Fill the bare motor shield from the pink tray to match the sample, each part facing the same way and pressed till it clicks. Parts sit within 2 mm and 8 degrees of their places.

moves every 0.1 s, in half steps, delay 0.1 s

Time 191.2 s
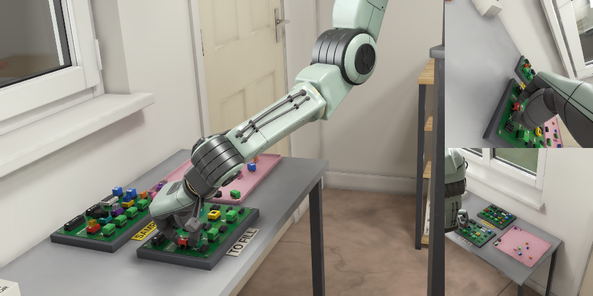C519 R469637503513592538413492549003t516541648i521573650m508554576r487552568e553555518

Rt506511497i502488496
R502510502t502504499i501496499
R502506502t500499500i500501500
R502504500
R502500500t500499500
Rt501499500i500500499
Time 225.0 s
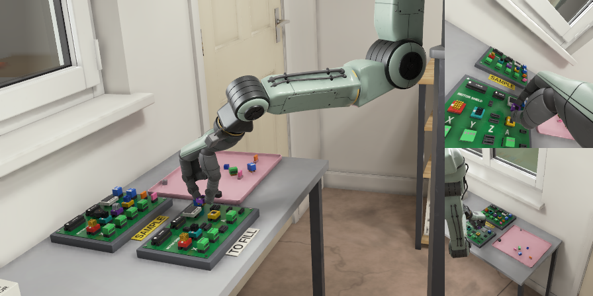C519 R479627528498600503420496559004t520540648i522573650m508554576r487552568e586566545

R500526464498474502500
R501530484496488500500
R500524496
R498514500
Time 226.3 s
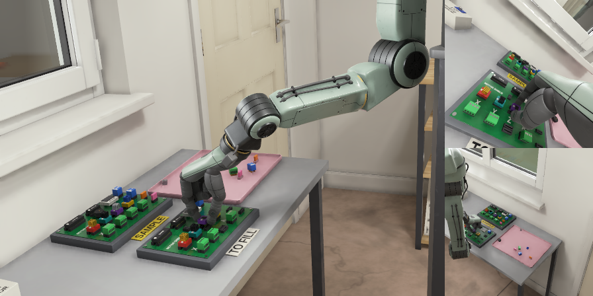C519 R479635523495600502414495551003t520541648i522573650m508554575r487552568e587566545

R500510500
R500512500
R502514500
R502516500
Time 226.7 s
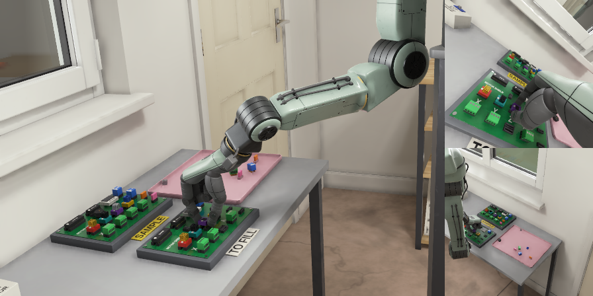C519 R479636523495600502414495551003t520541648i522573650m508554575r487552568e587566545

R502520500
R502522500
hold
Rt502516495
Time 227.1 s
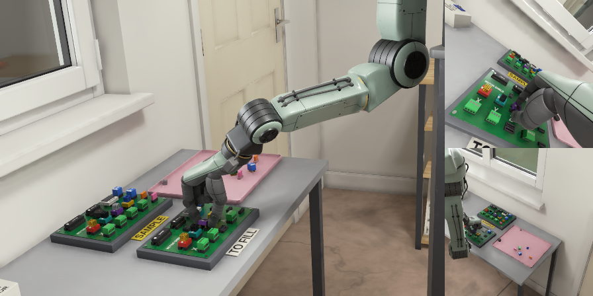C519 R479637523495600502414494551003t519541648i522573650m508554575r487552568e587566545

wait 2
R500508500
R500500500
R500494500
R500490498
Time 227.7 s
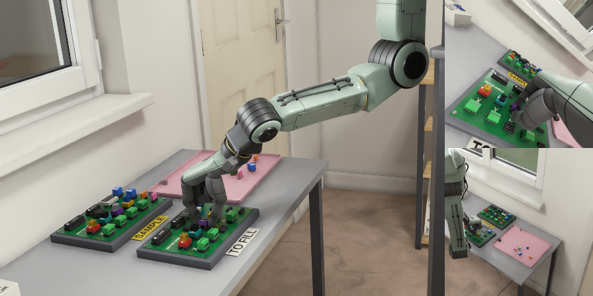C519 R479637523496600502414495551003t519541648i522573650m508554575r487552568e587566545

R500490498
R500492500
hold
hold
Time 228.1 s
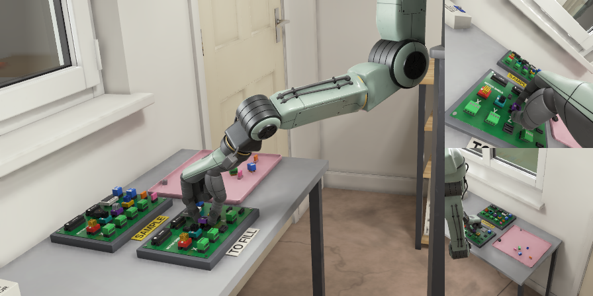C519 R479635523496600502414495551003t519541648i522573650m508554575r487552568e587566545

hold
R498502498510502497500t502515496i502485495
R498502496520502493500t502513497i502486496
R496502494520502491500t502512497i502488496
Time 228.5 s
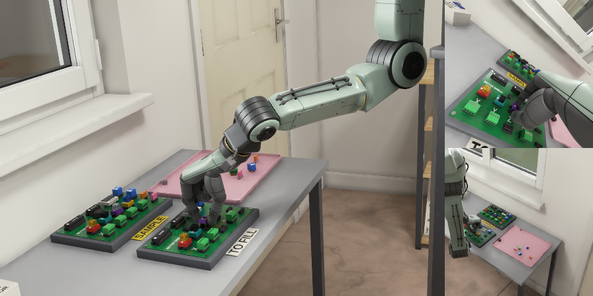C519 R479635523498600510414493551004t519540648i522572650m508554575r487552568e584566544

R498502496514502493500t502512497i501489497
R498506500506502496500t502511497
R500508502i501490497
R500506502
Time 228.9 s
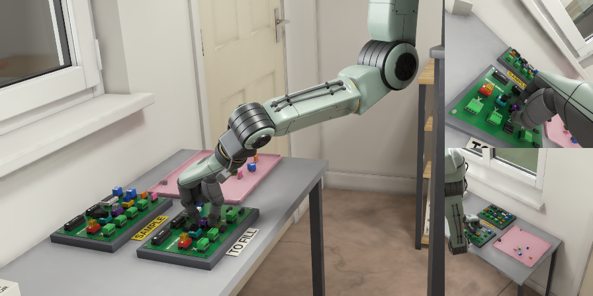C519 R479636523501599516415493552004t519540648i521572650m508554575r487552568e581565541

Rt502511497
hold
hold
Rt502510497i501491497
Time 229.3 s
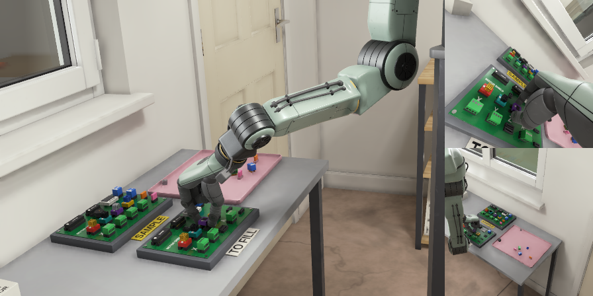C519 R479636523501599516415493552004t519540648i521572650m508554575r487552568e581565541

R500502502t502508498i501493498
Rt500503499i500498499
Rt500499500i500501500
hold
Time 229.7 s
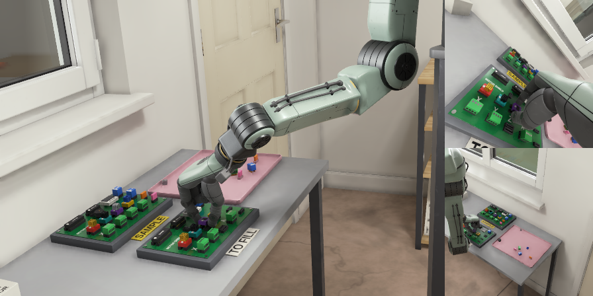C519 R479636523502599516415493552006t519538648i521573650m508554575r487552568e581565541

Ri500501500
Rt500499500i500501500
Rt501498500i500503500
Rt501497500i500502500
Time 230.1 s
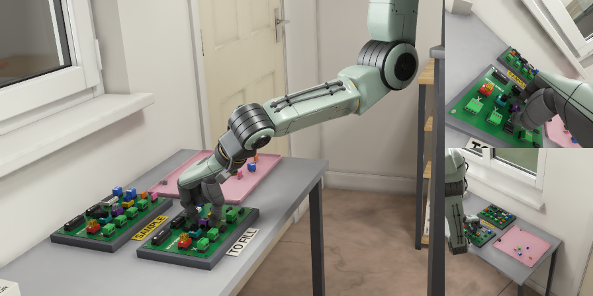C519 R479636523502599516415493552008t519537649i521575650m508554575r487552568e581565541

hold
R500496500t500499500m500499505r500498504
R500494500t500502500m499499514r500497512
Rt500505500i500496500r500497511
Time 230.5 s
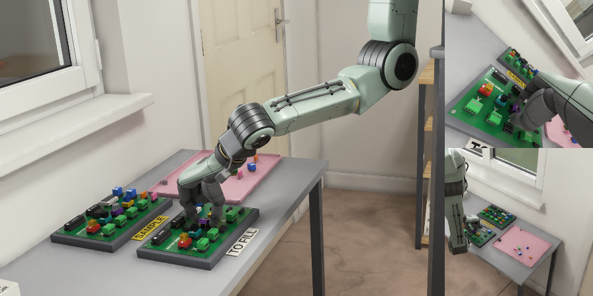C519 R479636523502599516415493552010t519535649i521576650m508552581r487550573e581565542

hold
Rt500505500i500496500
Rt500501500i499500500m500500501
Rt500504499i500496499
R500500500t501508498i501493498m500500497r500500497
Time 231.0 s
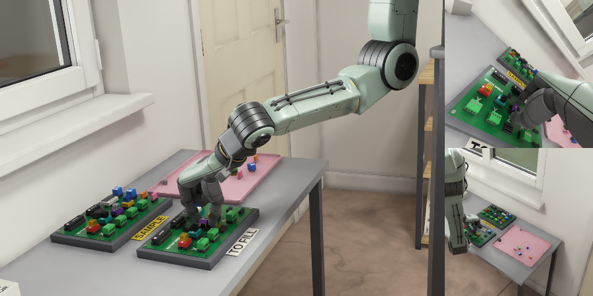C519 R479636523502599516415493552006t519538649i521574650m508552589r487548580e581565542

Rt501510497i501490497r500500496
Rt501510497m500500496
Rt501511497i502490497m500500496r500500497
Rr500500497
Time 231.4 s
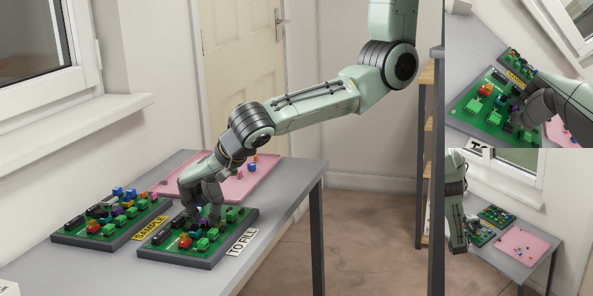C519 R479636523502599516415493552004t519539649i521572650m508553586r487548576e581565542

Rm500500496r500500497
Rm500500496r500501497
Rt501513496i501488496r500501497
R500504500t502522493i503479493m500500496r500501497
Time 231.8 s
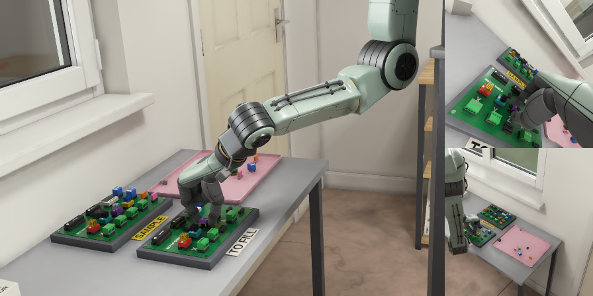C519 R479636523502599516415493552004t519539649i522572650m508553581r487549572e581565542

R500508500t503527490i504474490
R502512500t504527490i505474489m500501497r500501498
R502518500t504527490
R502522502r500502498
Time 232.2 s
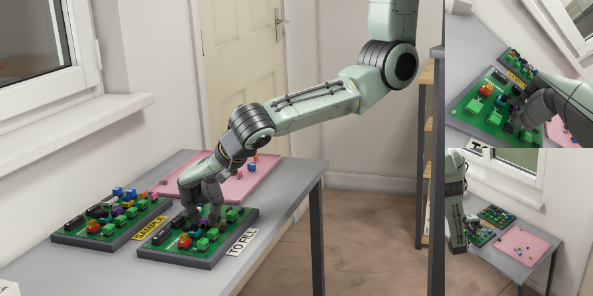C519 R479636523501599516415492552003t519540648i524572650m508554577r487550569e581565541

R502522502m500500499
R504524502
R504528502
hold
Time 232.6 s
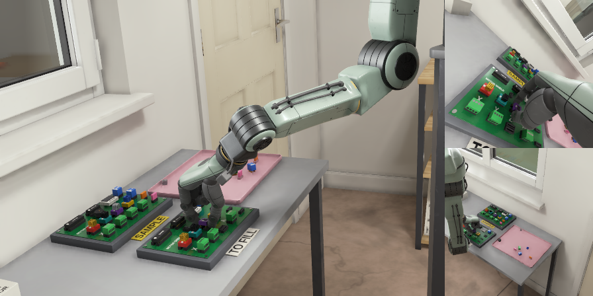C519 R479637523501599516415492552002t518542648i527572650m508554576r487552567e580565541

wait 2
R500516502t504523492i498476490
R500506502t504521493i498478491
R500496504t504520494i500479492
R502488506t505519494i503480493
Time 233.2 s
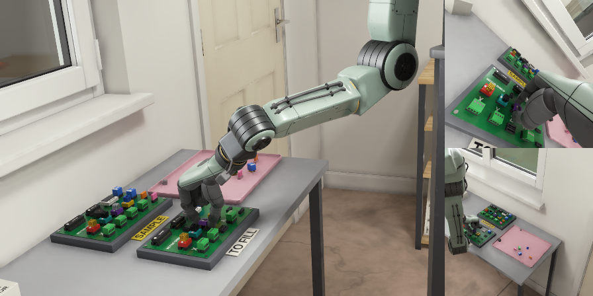C519 R479637522501599516415493552003t516541648i522572650m508554576r487552567e581565541

R502488504i502481493
Rt503519494i501482494
hold
Ri503482494
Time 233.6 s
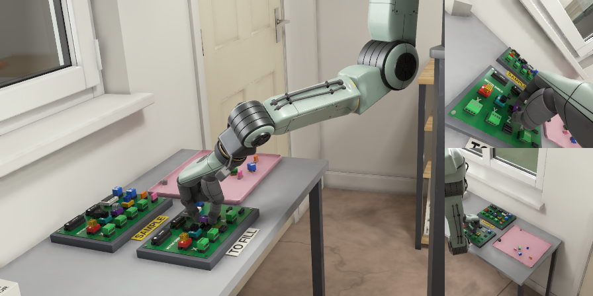C519 R479635523501599516415493552004t516540648i521572650m508554576r487552567e581565542

hold
hold
R500500498506500496500t503516495i503483494
R498502496512500493500t503515496i503485495
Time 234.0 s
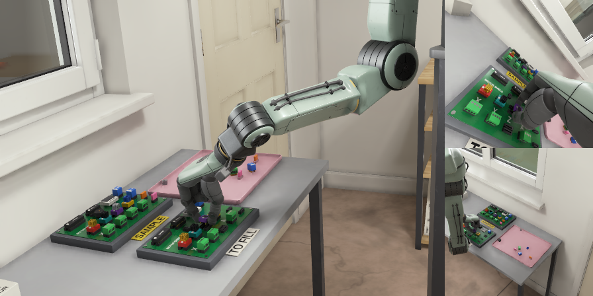C519 R479635523502599517415493552003t516540648i521572650m508554576r487552567e580565541

R494502494513498489500t503513496i503486495
R494502494513498489500t503512497i502487496
R496502496510500491500i501489496
R498504496508500494500t502511497
